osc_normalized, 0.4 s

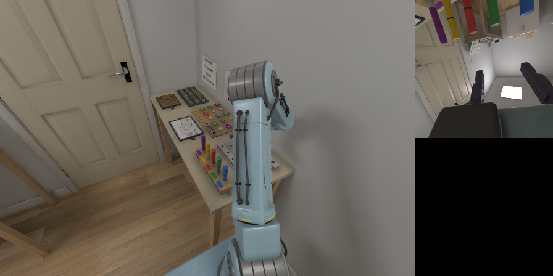R 443 -182 201, 32 88 -36, -94 34 0, 59. Camera 15 147 664, 67 -34 -66, -45 -89 0

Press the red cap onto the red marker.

done
